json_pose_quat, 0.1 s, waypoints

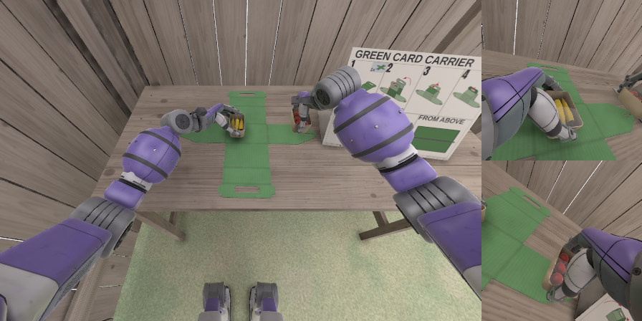R 600 -198 879, 0 0 -100, 100 -3 0, 73, tips 15 3 124, 21 91 125, 4 92 125, -13 92 122. L 607 11 853, -1 -80 -60, -100 2 -1, 75, tips 15 -3 125, 21 -93 125, 4 -93 126, -13 -91 121. Base. Head 0 57. Camera 154 0 1306, 54 0 -84, 0 -100 0
{"right": {"position": [0.600, -0.198, 0.879], "rotation": [0.001, 0.716, 0.698, 0.000], "gripper": 0.073, "thumb": [0.015, 0.003, 0.124], "index": [0.021, 0.091, 0.125], "middle": [0.004, 0.092, 0.125], "ring": [-0.013, 0.092, 0.122]}, "left": {"position": [0.607, 0.011, 0.853], "rotation": [0.317, 0.622, -0.641, 0.319], "gripper": 0.075, "thumb": [0.015, -0.003, 0.125], "index": [0.021, -0.093, 0.125], "middle": [0.004, -0.093, 0.126], "ring": [-0.013, -0.091, 0.121]}, "base": [0.000, 0.000, 0.000], "head": [0.000, 0.994]}

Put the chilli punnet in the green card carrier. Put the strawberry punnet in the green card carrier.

{"right": {"position": [0.601, -0.197, 0.880], "gripper": 0.059, "thumb": [0.015, 0.013, 0.125], "index": [0.021, 0.085, 0.126], "middle": [0.004, 0.089, 0.125], "ring": [-0.013, 0.089, 0.122]}, "left": {"position": [0.607, 0.011, 0.838], "gripper": 0.061, "thumb": [0.015, -0.013, 0.125], "index": [0.021, -0.086, 0.126], "middle": [0.004, -0.092, 0.126], "ring": [-0.013, -0.089, 0.121]}}
